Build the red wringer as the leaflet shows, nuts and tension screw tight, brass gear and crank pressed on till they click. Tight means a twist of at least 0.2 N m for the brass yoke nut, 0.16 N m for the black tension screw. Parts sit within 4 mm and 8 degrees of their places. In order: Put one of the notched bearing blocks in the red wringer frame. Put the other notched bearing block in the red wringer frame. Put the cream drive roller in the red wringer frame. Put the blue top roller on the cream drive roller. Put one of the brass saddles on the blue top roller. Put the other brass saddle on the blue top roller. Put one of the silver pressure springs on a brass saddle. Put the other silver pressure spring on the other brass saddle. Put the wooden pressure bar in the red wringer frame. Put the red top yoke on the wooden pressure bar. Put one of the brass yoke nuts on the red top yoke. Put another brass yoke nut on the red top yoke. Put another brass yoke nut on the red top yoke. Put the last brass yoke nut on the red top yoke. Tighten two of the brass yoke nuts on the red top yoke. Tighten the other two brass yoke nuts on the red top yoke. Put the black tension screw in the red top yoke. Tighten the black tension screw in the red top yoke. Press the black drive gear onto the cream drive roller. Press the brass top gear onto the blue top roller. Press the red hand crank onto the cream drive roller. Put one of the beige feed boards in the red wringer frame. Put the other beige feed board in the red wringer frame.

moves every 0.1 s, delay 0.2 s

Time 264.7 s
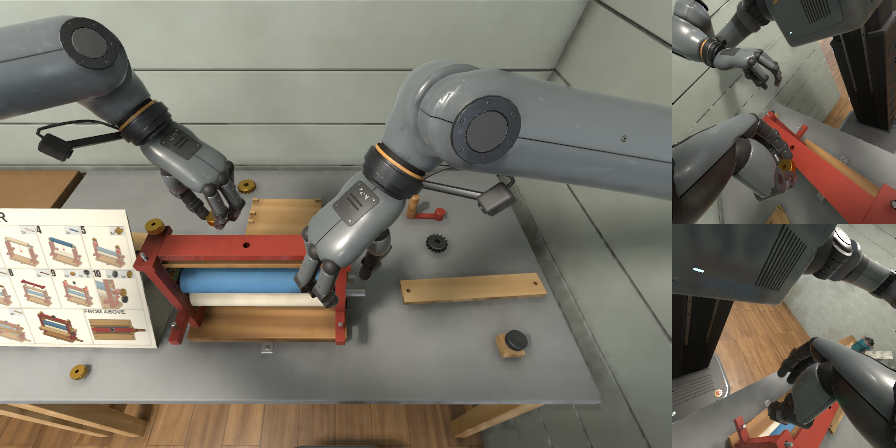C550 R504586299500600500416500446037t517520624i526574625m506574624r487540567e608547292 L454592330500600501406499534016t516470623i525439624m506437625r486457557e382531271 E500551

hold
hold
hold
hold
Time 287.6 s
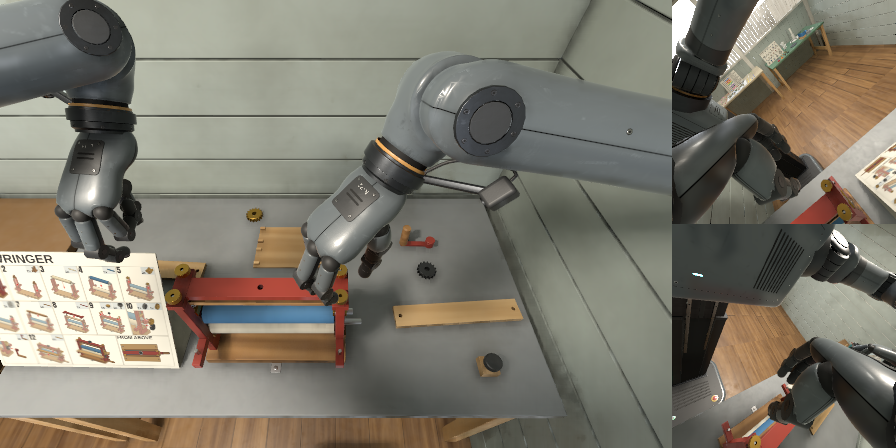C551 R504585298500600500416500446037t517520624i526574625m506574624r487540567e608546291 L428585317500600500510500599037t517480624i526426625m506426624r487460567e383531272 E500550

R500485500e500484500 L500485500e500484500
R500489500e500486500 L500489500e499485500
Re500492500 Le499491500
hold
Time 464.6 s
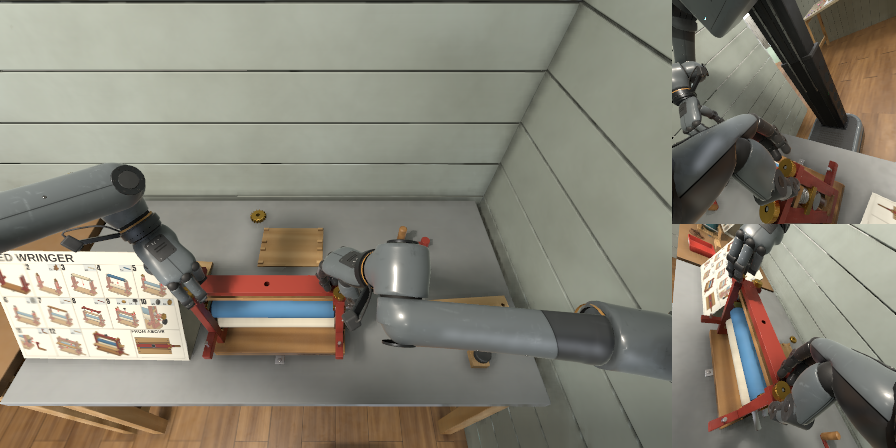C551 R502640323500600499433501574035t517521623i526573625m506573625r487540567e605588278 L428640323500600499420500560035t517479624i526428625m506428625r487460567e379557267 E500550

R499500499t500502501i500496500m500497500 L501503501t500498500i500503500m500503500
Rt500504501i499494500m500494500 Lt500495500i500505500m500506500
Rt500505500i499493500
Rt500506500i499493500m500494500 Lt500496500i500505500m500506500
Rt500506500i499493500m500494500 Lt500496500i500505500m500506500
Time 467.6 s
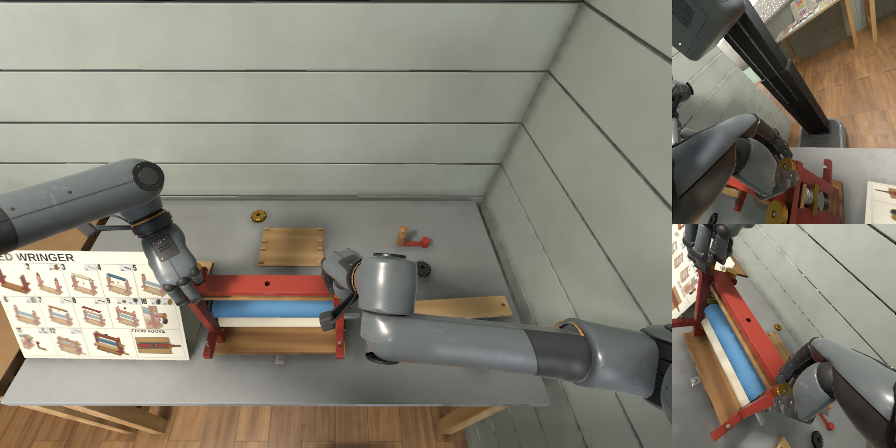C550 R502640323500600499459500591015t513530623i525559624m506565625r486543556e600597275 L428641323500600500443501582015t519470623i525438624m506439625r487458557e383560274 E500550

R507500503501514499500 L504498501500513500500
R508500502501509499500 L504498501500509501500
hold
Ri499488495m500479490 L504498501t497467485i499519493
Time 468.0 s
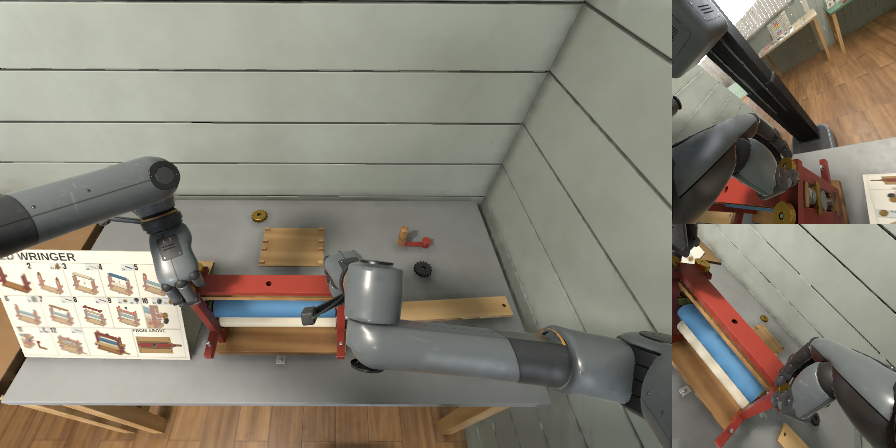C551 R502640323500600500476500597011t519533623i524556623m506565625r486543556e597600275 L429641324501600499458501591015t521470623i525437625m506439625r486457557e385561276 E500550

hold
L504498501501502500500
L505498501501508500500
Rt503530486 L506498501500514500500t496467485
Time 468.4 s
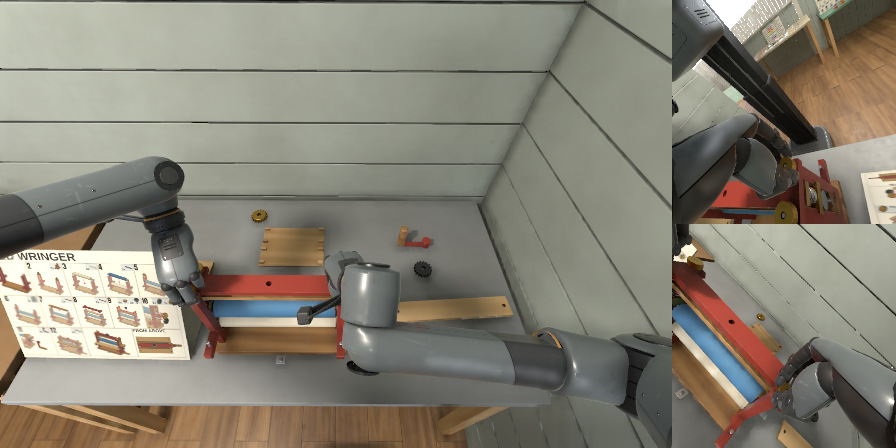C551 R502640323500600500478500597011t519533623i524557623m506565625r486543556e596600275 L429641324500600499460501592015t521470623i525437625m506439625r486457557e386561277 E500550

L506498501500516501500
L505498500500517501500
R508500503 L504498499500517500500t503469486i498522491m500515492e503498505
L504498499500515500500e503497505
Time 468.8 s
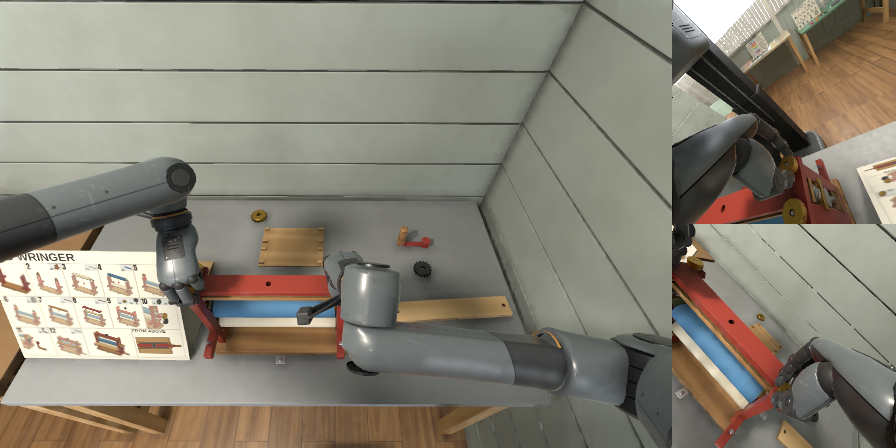C551 R502640323500600500478500597011t518533623i524557623m506565625r486543556e596600275 L430641324500600499482501598014t514469623i525435625m506441625r486457557e387562279 E500550

L504498499500510501500
hold
hold
Rt502524491i499491497m500484493 Lt501475491i499518494m500510495
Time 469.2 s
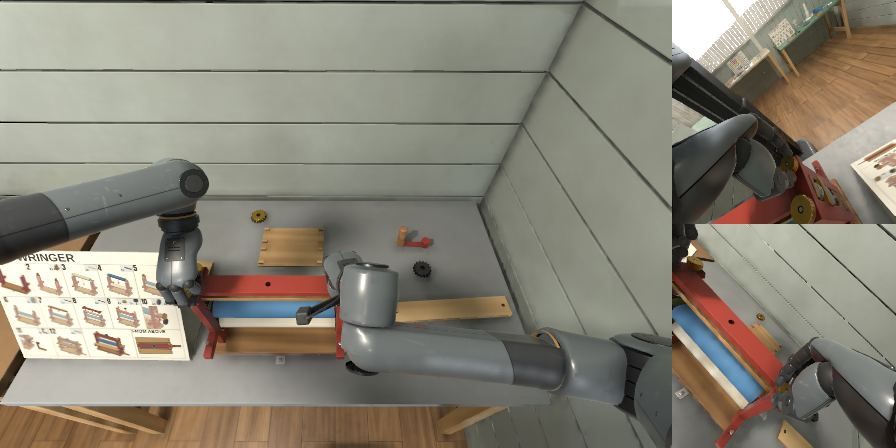C551 R502640323500600500478500597011t518533623i524556623m506565625r486543556e596601275 L430641324500600499496501600015t516470623i525435625m506442624r486457557e388562281 E500550

Rt501508498i500497499m500494498 Lt500491498i500506499m500503499
Rt500499500i500501500m500501500 Lt500501500i500499500m500499500
R509500502t500499500m500501500 Li500499500m500498500
Rt500499500i500501500m500502500 Lt499501500i500498500m500498500
Rt500498500i500502500m500502500 Lt499501500i500498500m500497500
Rt500494500i501507500m500505500r500499502 Lt500504500i500495500m500492500r500501501
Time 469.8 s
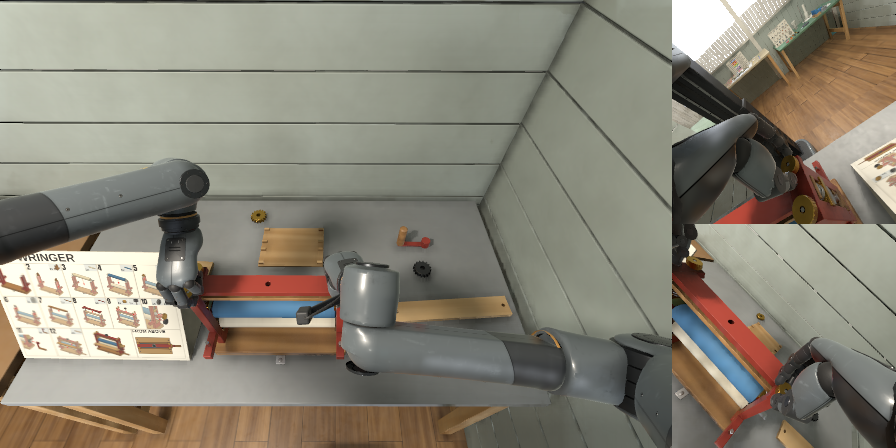C551 R502640323499600500478500598016t518531623i525559624m506568625r486543556e596601275 L430641324500600499496501600020t516473623i525433626m506440625r486457557e388562281 E500550

Rt499490500i501514500m500508499r500499505 Lt501509500i501493500m500488500r500501505
Rt499491500i501513499r500497506 Lt501508500i500496499r500503507
Rt499494500i501510500m500507500r500498506 Lt501504500r500502507
R499501501t499498500i500502500m500506500r500499505 L498500500t501500500r500501505
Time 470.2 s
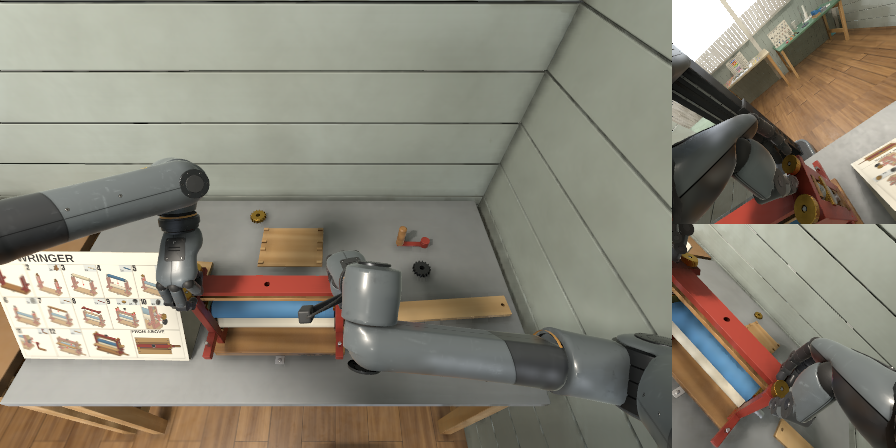C550 R503640324500600500479500598032t518522623i526571624m506571624r487541560e595600275 L429640324500600499496501600035t516480624i526427625m506430625r487459561e387562281 E500550

Rm500506501r500500504 Lr500500503
R498501501 Lt500499500r500500502
Rt500501500m500507501
R499501501m500506501
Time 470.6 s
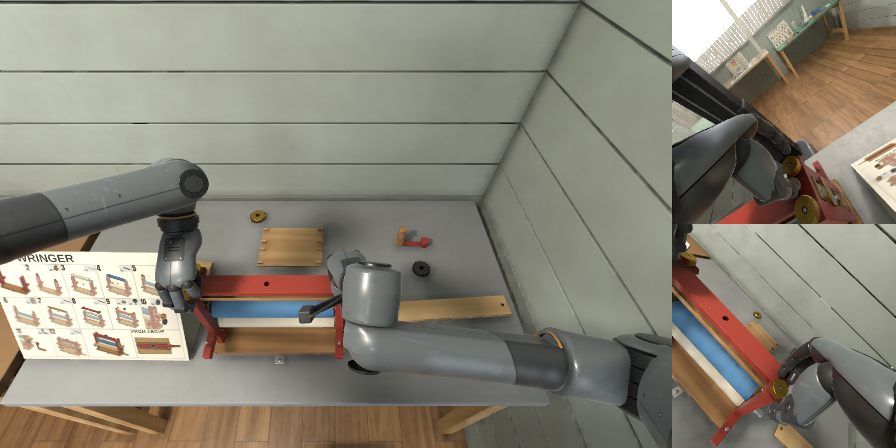C550 R503640324500600500479500598036t517520623i526574624m506573623r487540565e596600275 L429640324500600499497501600036t517480623i526427625m506428625r487460566e387562281 E500550

R499500501m500506501r500500501
Rm500506502 L500499501
R498498501499499500500m500504502 L498498501
R497495500499496501500 L496497500
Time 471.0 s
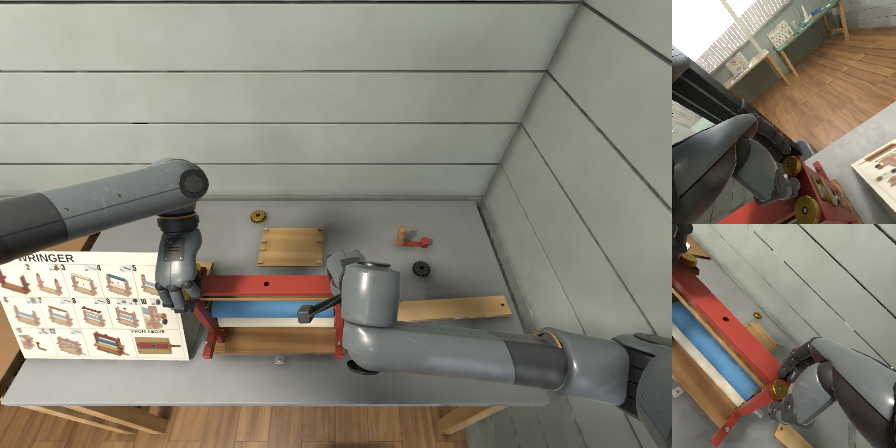C550 R503640324500600500479500598037t517521623i526573624m506576624r487540566e595600275 L429640324500600499496501600036t517479623i526427625m506428625r487460566e387562281 E500550

R497496500500487501500m500503501 L495497500
R499498500500478500500m500500501 L495497500500498500500
R500499499500474500500m500497499 L497498500500491500500
R501500499500476500500m500496499 L500499500500484500500
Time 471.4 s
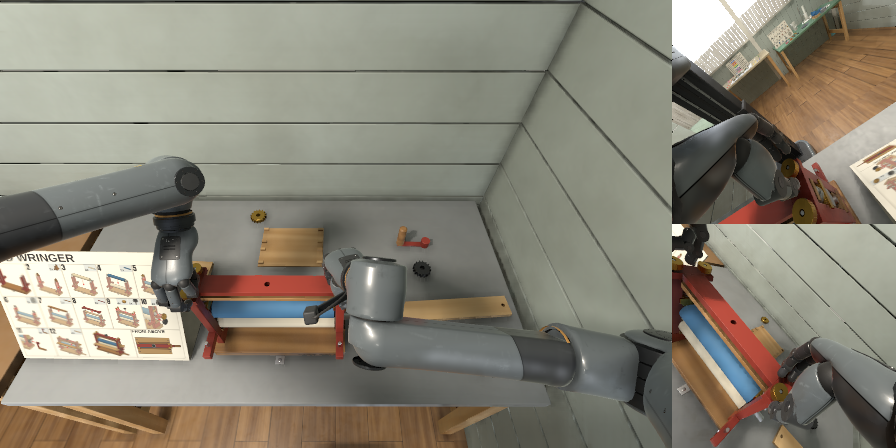C551 R502639324500600500462500592039t517521623i526573624m506579626r487540567e599597276 L427639323500600499495501600036t517479623i526427625m506428625r487460566e386561280 E500550

R500502500499485500500m500495498 L501500499500475500500
R500504500m500496499 L500500499501468500500
L500500499501464499500
R499501499 L500500499500465499500
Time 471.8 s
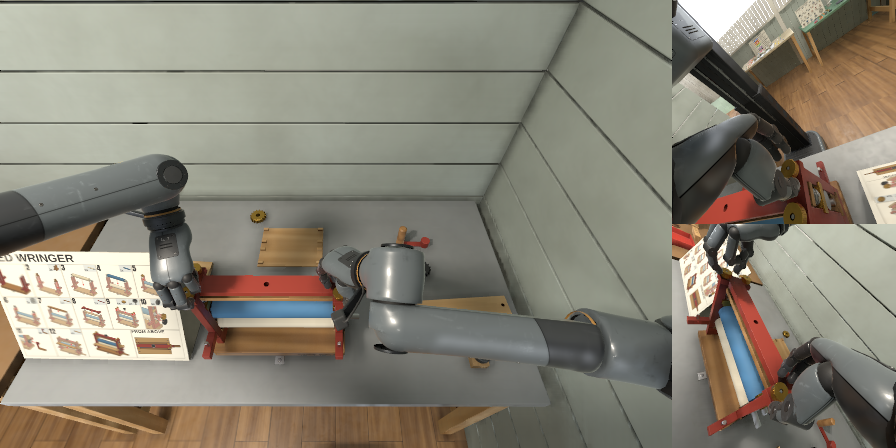C551 R502639324500600500441501581036t517521623i526573624m506575625r487540567e603592277 L427639323499600500466500594036t517479623i526427625m506428625r487460566e384560277 E500550

L501500499500472499500e492489487
L501501500500480499500
R501500500 L501503501500489500500
L501505500
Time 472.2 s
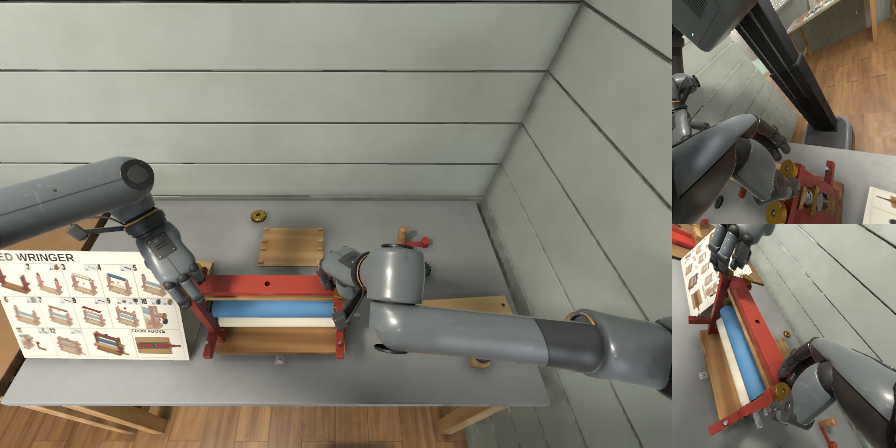C550 R502639324500600499441501581035t517521623i526573624m506573624r487540567e603592277 L428639323500600500425500567036t517479623i526427625m506428625r487460566e380555270 E500550

L500503500
hold
L500500499
hold
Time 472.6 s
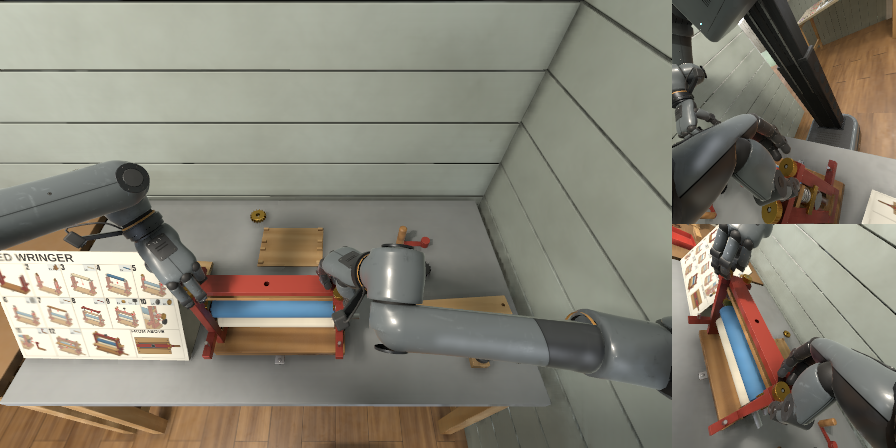C551 R502639323500600499441501581035t517521623i526573624m506573624r487540567e603592276 L428640323500600500423500564036t517479623i526427625m506428625r487460566e380556269 E500550

hold
L500500500
R501501500 L499501500
R501502501 L499502499
R501502501t500504500i500496500m500496500 Lt500495500i500505500m500505500
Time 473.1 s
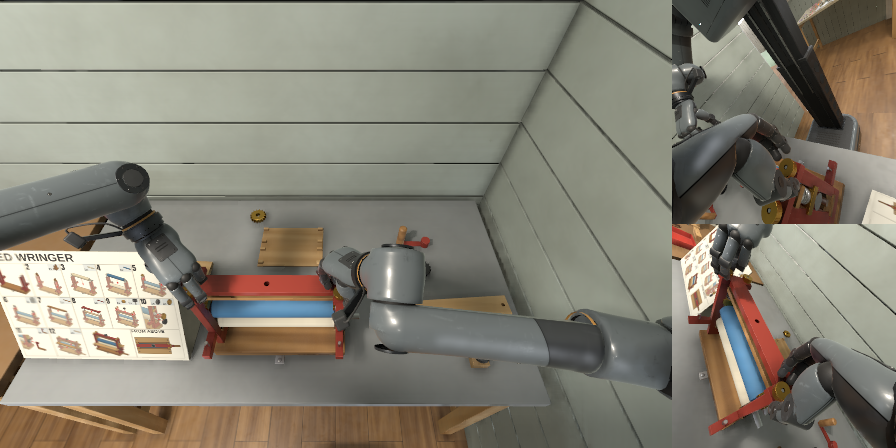C551 R502639323500600499441501581035t517521623i526573624m506573624r487540567e603592276 L428640323500600500424500564036t517479623i526427625m506428625r487460566e380556269 E500550

hold
Rm500496500 Lm500505500
Rt500503500i500497500m500496500 L499500500t500496500i500505500m500505500
Rt500503500i500497500m500496500 Lt500496500i500505500m500505500
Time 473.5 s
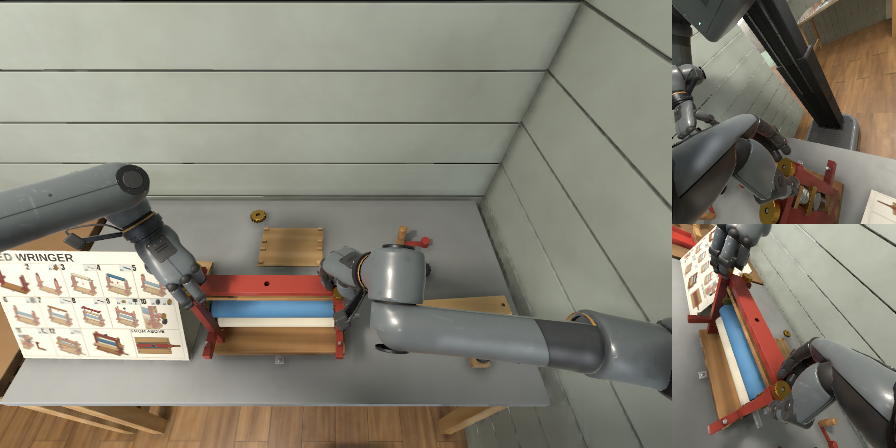C551 R502640324500600499441501581029t517524623i526570624m506569624r487540567e603592276 L428641323500600500424500564028t517476623i525431625m506432625r487460566e380556269 E500550

Rt500503500i500497500m500496500 Lt500496500i500505500m500505500
Rt500504500i500497500m500496500 Lt500496500i500505500m500500499
Ri500497500m500496500 L500500500t500501500i500505500m500500499
Rt500503500i500497500m500495500 Li500505500
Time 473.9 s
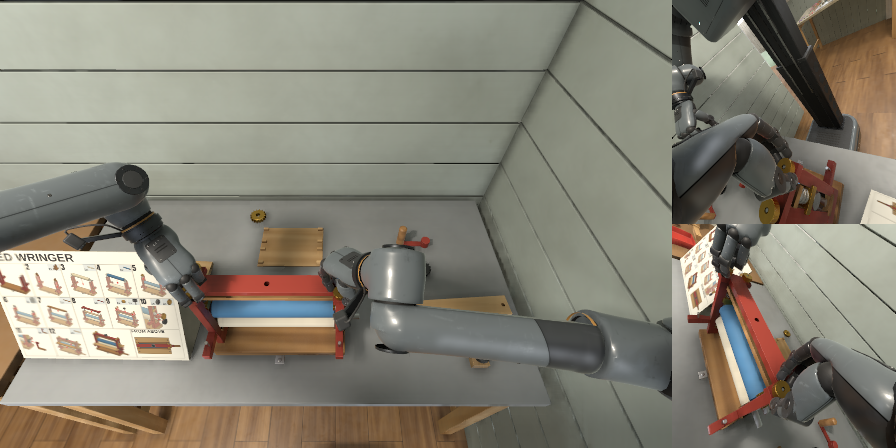C551 R502640324500600499441501581023t517527623i525567624m506565624r487540567e603592276 L427641323500600500424500565021t517472624i525436625m506435625r487460566e379556269 E500550

Rt500505499i500499500m500498499 Lt501493498i500503499m500505499
Rt502518494i499493498m500492496r500501498 Lt502479494i499509496m500511496r500500498
Rt503530488i499486495m500487493r500500497 Lt503471490i499513495m500514495r500500497
Rt504533485i499484494m500484492 L500500500t502475492i499512496
Rt504533486i499483494m500484493r500500497 Li499512496r500500497
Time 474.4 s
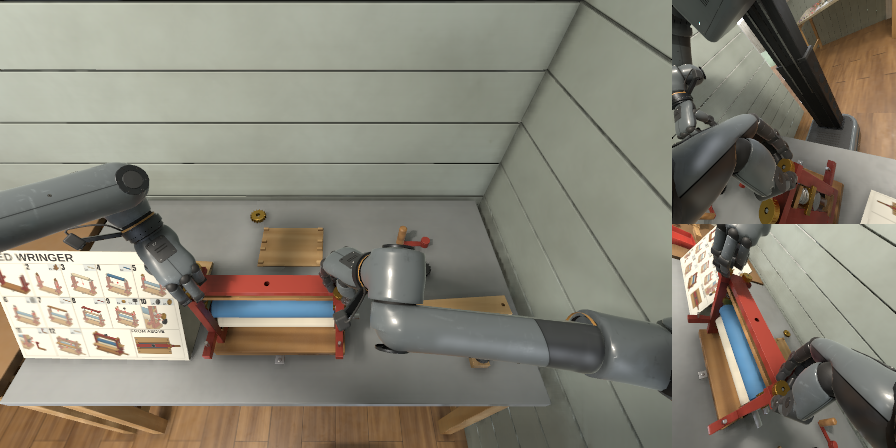C551 R502640324500600499441501581017t517530623i525565624m506563624r487540566e603592276 L427641323500600500424500564016t517470623i525439624m506436624r487460566e379556269 E500550

R500500501501503500500t505532486r500500497 L500500500500503500500t503475490m500513494r500500497
R500500501500508500500r500500497e496504499 L500500500500508500500t503474490i499512495m500514494
R500500501500512500500t505526490i499487496m500487495r500500497 L500499500500512500500r500500497
R500500501500514500500r500500497 L501499501500514500500t503472489i499514495m500515494
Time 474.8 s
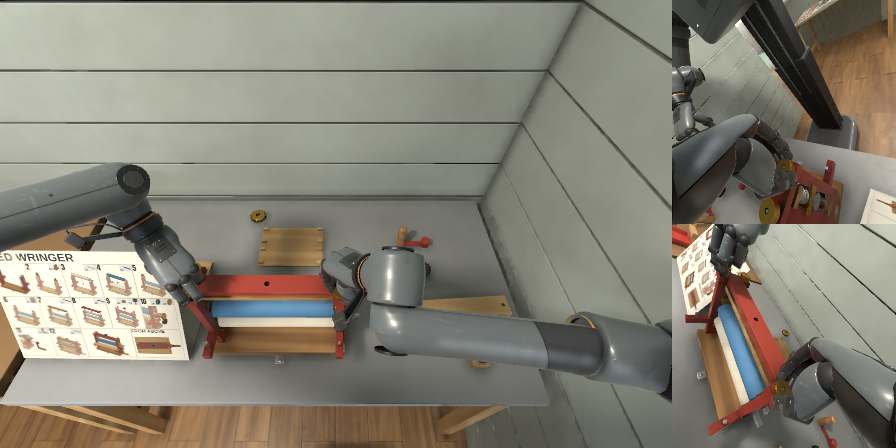C550 R502640324500600499446501584015t515531623i525564624m506562624r487540562e603593276 L427641323500600500427500569015t517470623i525440624m506436624r487460561e380557270 E500550

R500500501500511500500t507530488i499486496m500485494 L501499500500511500500t503469487i499516494m500516493r500499497
Rt508533485i499484494m500484492r500501498 L500499500t502467485i499517493m500517492
R501500501500502500500i499485495r500501498 Lm500516492r500499498
Rm500484492 Lr500499498
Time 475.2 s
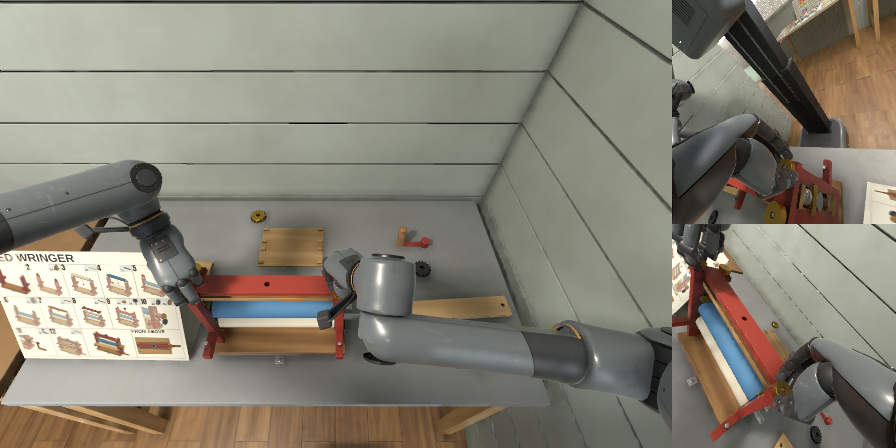C551 R502641324500600499458501591016t514531623i525563624m506562624r487540559e600596275 L427641323500600500438500579014t519469623i525440624m506438624r487459558e381558272 E500550

Rr500501499
hold
L500499500500502500500
L501499501500507500500
L503499502500511500500
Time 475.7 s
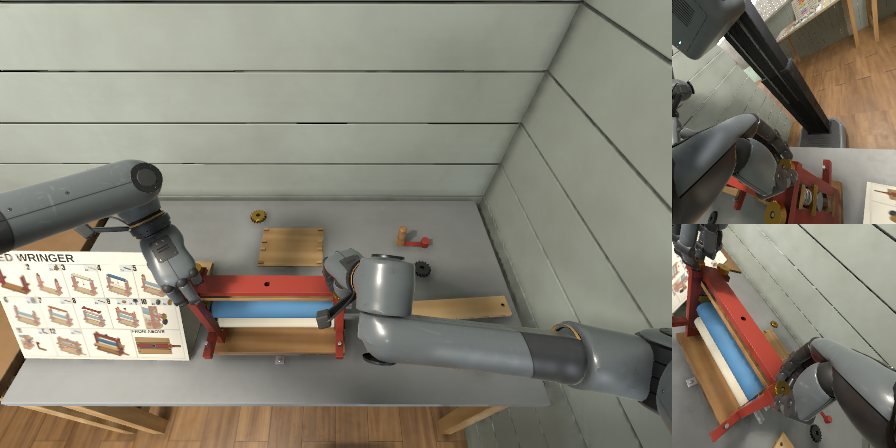C551 R502641324500600499459501591015t514531623i525563624m506562624r487542557e600597275 L427641323500600500438500578014t519469623i525440624m506437624r487458556e381558272 E500550

Rt510533485i499485494r500501499 L504499502500513500500t500468486r500499500
L504499502500514500500
L504499502500515500500t497468486
L503499502500514500500
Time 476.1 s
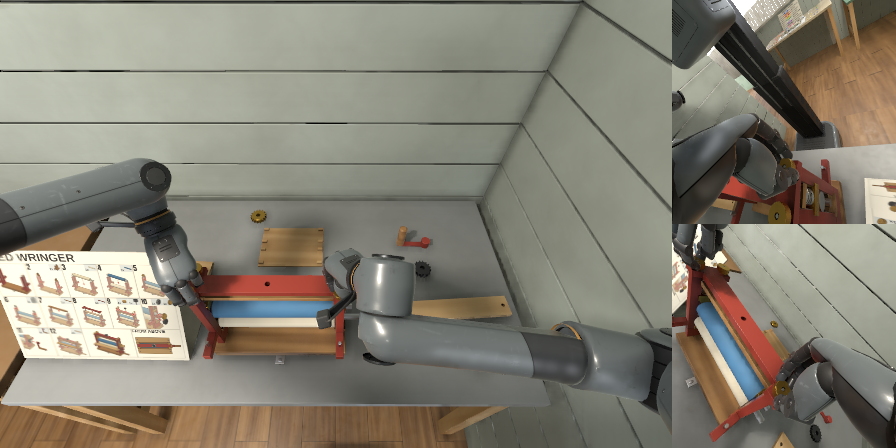C550 R503641324500600499459501591015t514531623i525563624m506562624r487542557e600596275 L428641323500600499449501586014t521469623i525439625m506438624r487458556e383560275 E500550

L503499501501509500500
Lt494469486i499519492
R500500500t511533485
hold
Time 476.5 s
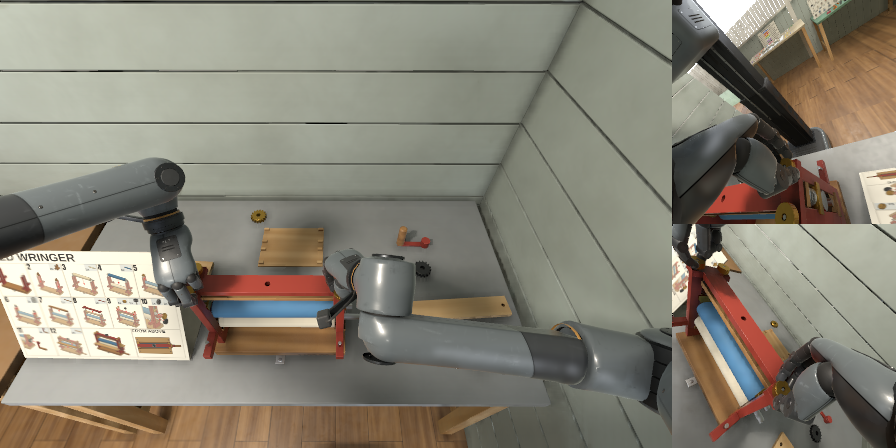C550 R503641324500600499459501591015t514531623i525563624m506562624r486543556e600596275 L428641324500600499465500594013t523468623i525438625m506439624r486457556e385561277 E500550

L504499502500502500500t493469486i499518493
L505499502500508500500
L505499502500514500500
L506498502500516499500t492469485i499516493
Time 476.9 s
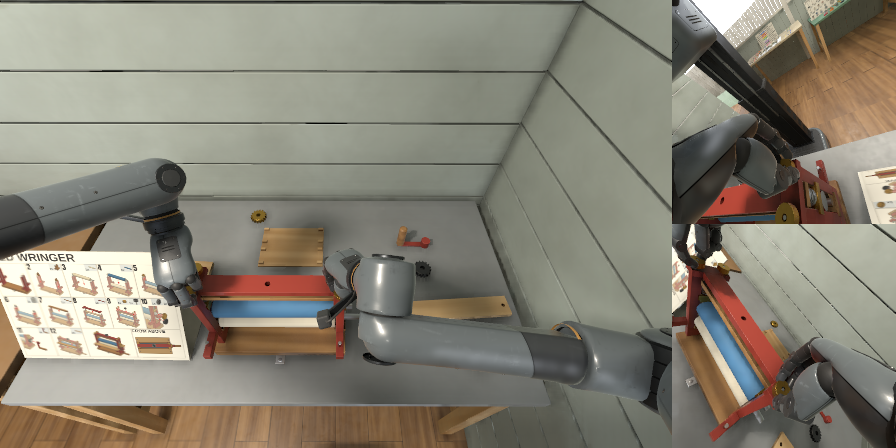C550 R503641324500600499459501591016t515531623i525563624m506562624r486543556e600596275 L428641323499600499469500595012t522468623i525440624m506438624r486457556e385561278 E500550

L507498501500517499500
L507499501501517499500
Rt512534485 L507498501501516500500t490469485i499515494
L507498500500511500500
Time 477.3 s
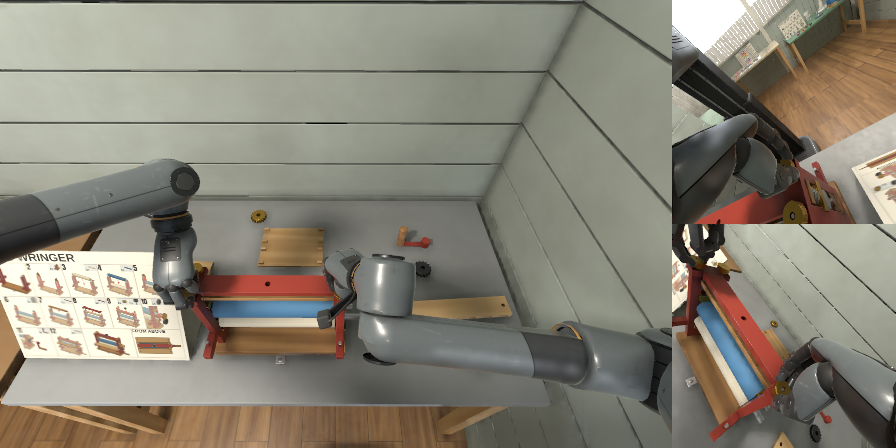C551 R503641324500600499459501591016t515530623i525563624m506562624r486543556e601596275 L428641324500600499492501600012t522467623i525440624m506438624r486457556e387562280 E500550

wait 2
Rt509527490i499489497m500488495 Lt489470486m500517492
Rt503509498i500496499m500496499
Rt500499500i500501500m500501500
Rt500499500i500501500m500501500 Lt488470485
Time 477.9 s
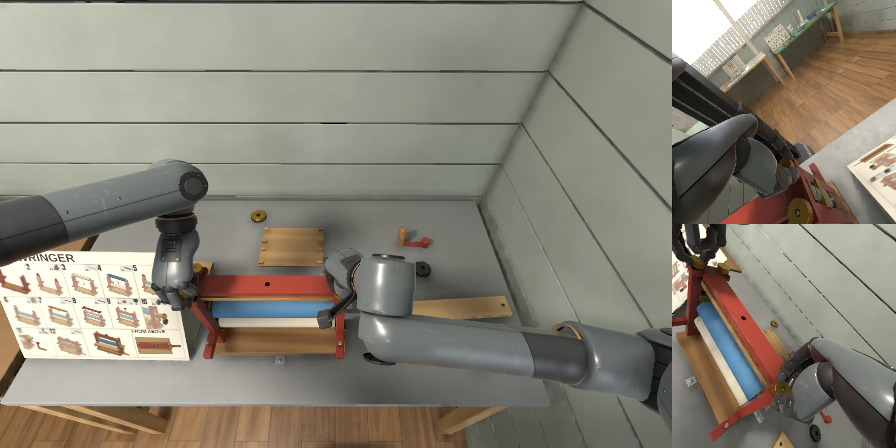C551 R503641324500600499459501591016t515530623i525563624m506562624r486543556e601596275 L428641324499600499500501600012t522467623i525440624m506437624r486457556e388563280 E500550

R501500500t501499500i500502500m500502500
Rt501499500i500503500m500502500
Rt502495500i501506500m500506500r500499502
Rt502492500i501508501m500508500r500499505
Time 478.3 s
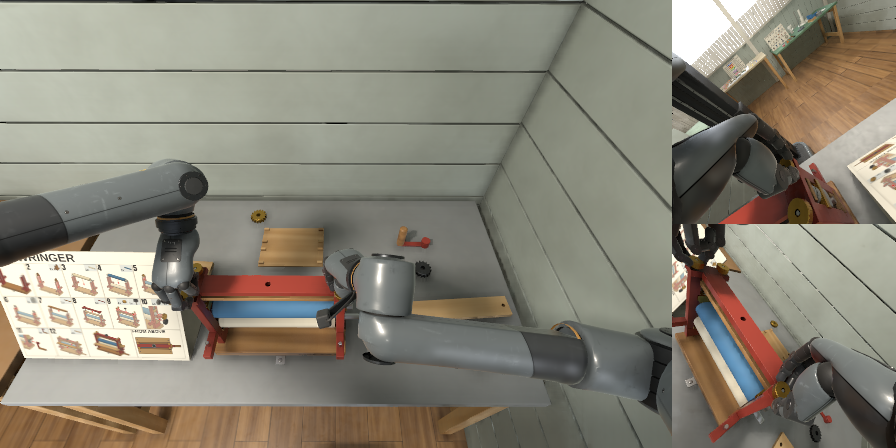C551 R503641324500600499459501591021t514527623i525565624m506564624r486543556e601596275 L428641323499600499500501600012t522467623i525440624m506437624r486457556e388562280 E500550

Rt503493500i501506501r500497507
Rt501497500i500502501m500507501r500498507
Rm500506501r500499505
Rt500501500i500500499m500506501r500500504
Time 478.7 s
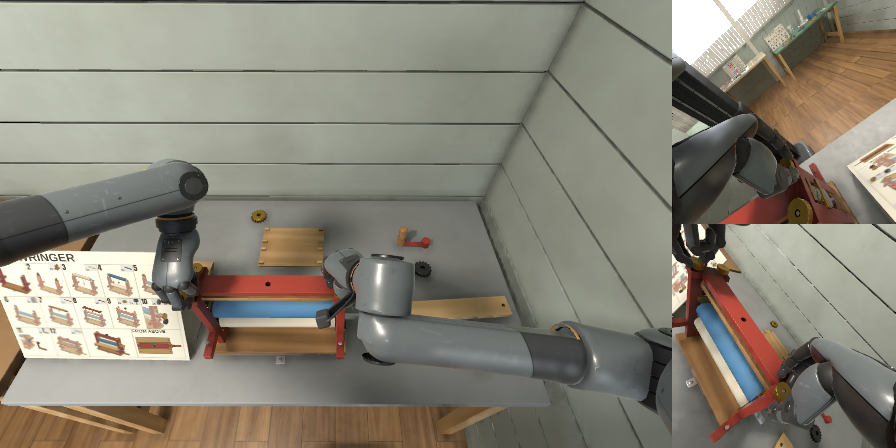C551 R503640324500600499459501591035t517520624i526573625m506569624r487541562e600597275 L428641324499600499499501600012t522467623i525441624m506437624r486457556e388563280 E500550

Rt500501500m500506501
Ri500501500m500506501
Rm500506501
R503500501 Lt487469485i499514495
R503499501500500500500
R502497501
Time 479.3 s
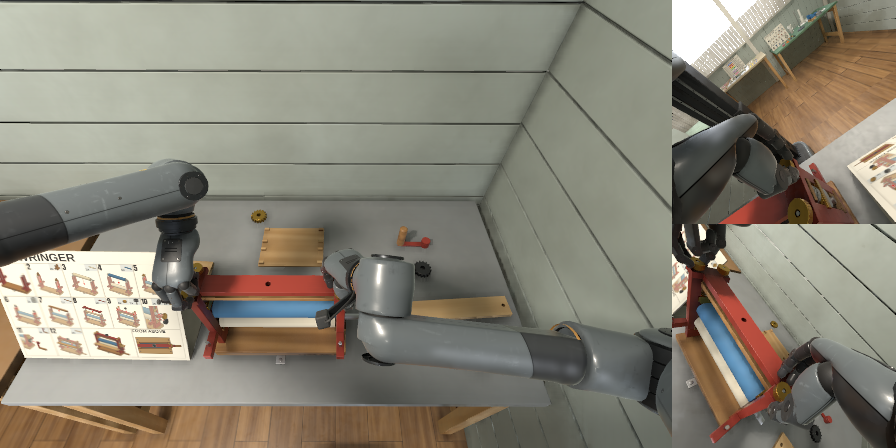C551 R503640324500600500459500591036t517520624i526573625m506573624r487540567e600597275 L428641324499600499499501600012t522467623i525441624m506437624r486457556e388563281 E500550

R502496500500499500500
R502496499500494500500
R502498499500489501500m500497500
R503499499500487501500m500496500
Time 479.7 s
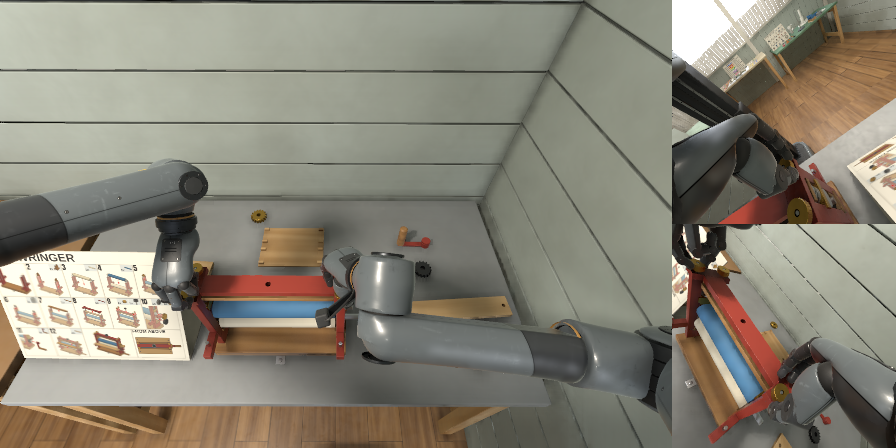C551 R502639324501600500457501591038t517521624i526573625m506577625r487540567e601596275 L428641323499600499499501600012t521467623i525441624m506437624r486457556e388562280 E500550

R503500499500487500500
R502502500500492500500
R502504500
R503504499
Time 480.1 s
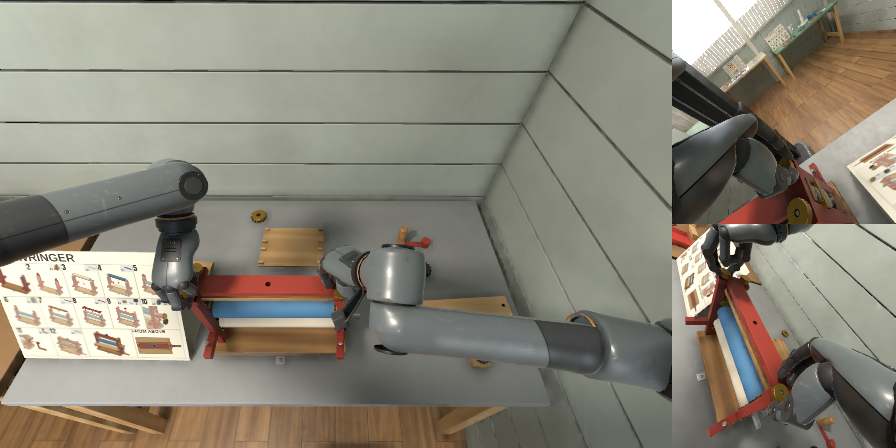C551 R502639324501600500441500581036t517521624i526573625m506573625r487540567e604592276 L428641323499600499499501600012t521467623i525441624m506437624r486457556e388562280 E500550

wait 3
Li499513495m500518491
hold
R504499499
hold
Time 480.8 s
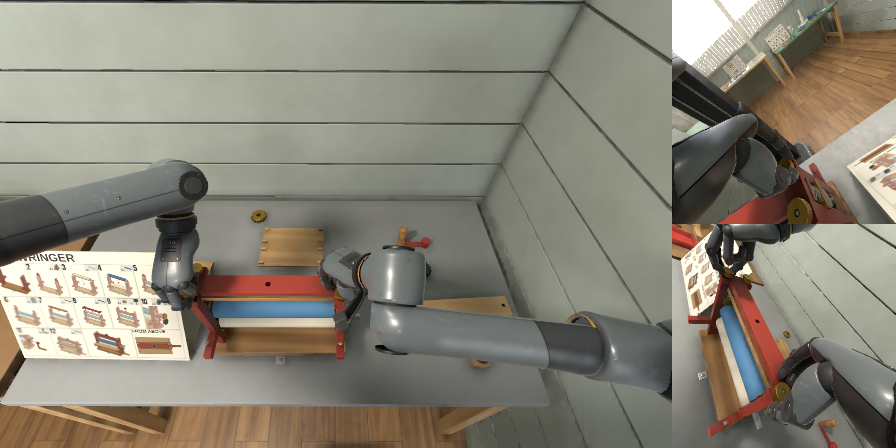C551 R503640323500600500441500581036t517521624i526573625m506573625r487540567e604592276 L428641323499600499499501600012t521467623i525441624m506437624r486457556e388562280 E500550

hold
R503500499
R503501498t500502500i500496500m500496500
Rt500505500i499494500m500494500
Ri499494500
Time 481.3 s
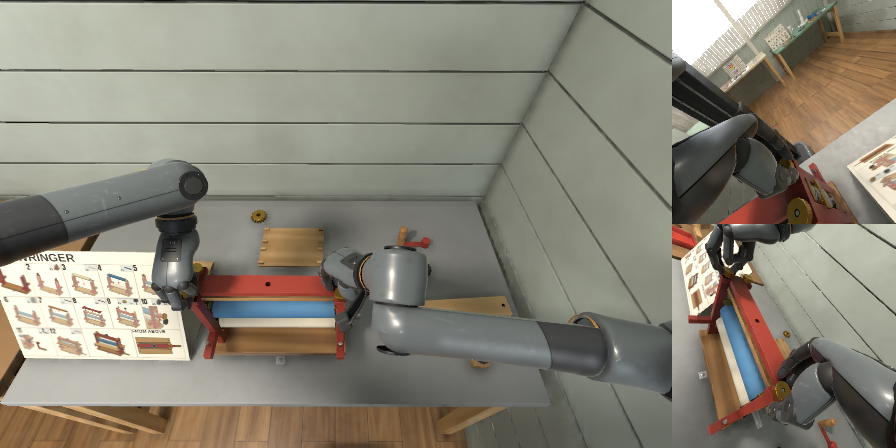C551 R503640323500600500441500581035t517521624i526572625m506572625r487540567e605592275 L428641323499600499499501600012t521467623i525441624m506437624r486457556e388562280 E500550

Rt500504500i499494500m500494500
Rt500504500i499494499m500494499
Rt500504500i499494499m500499499
Rt500504500i500499500
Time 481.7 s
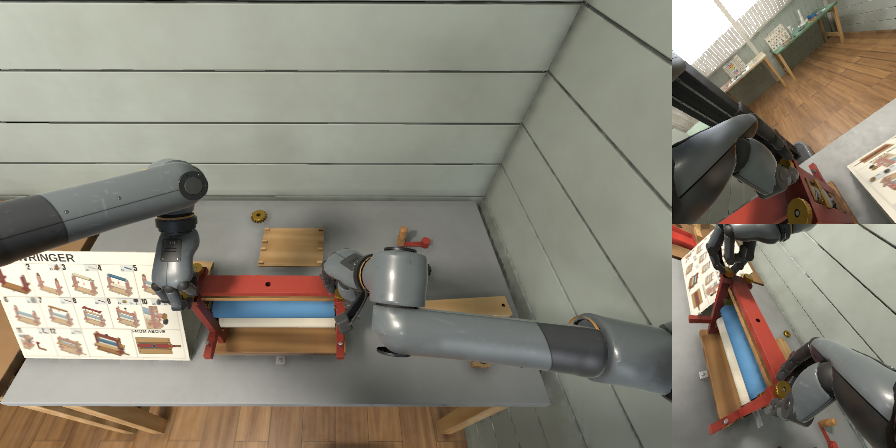C551 R503640323500600500441500581025t517525624i525566625m506567625r487540567e605592275 L428641323499600499499501600012t521467623i525441624m506437624r486457556e388562280 E500550

Rt500504500
Rt499500500i500499500m500499500
Rt501512497i499492498m500493498r500500499
Rt502523491i499485495m500487495r500500497
Rt503524491m500487495
Rt503524491i499486495m500487495r500500497
Rr500500497
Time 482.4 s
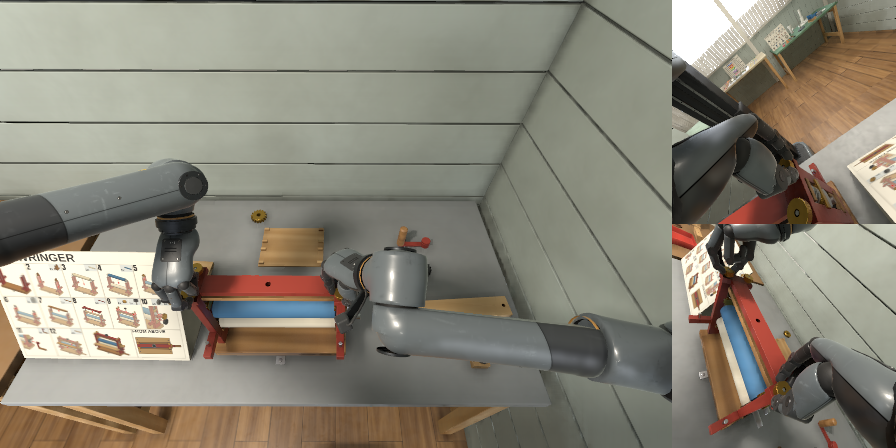C551 R503640323500600500441500581017t517531623i525563625m506565624r487540566e605592275 L428641323499600499499501600012t521467623i525441624m506437624r486457556e388562280 E500550

R503499500500501500500r500500497
R503500500500506500500r500500497e498502501
R502500500500511501500
R503500500500513500500t504527490i499485495m500486495r500501497
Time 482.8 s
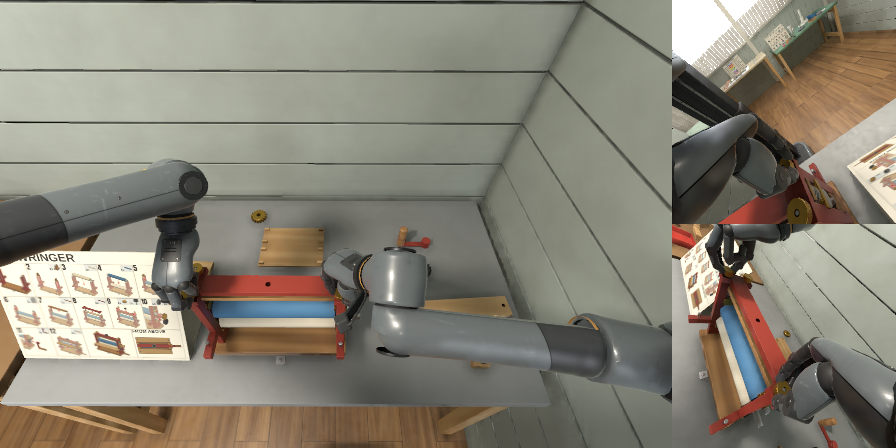C551 R503640323500600500444500583016t516531623i525562625m506565624r487540561e604592275 L428641323499600499499501600012t521467623i525441624m506437624r486457556e388562280 E500550

R503500500500513500500t506530487i499484494m500484493
R503500501500509500500t507533485i499482493m500482492r500501498
R504500501t508533485r500501498
Rt509533485i499484494
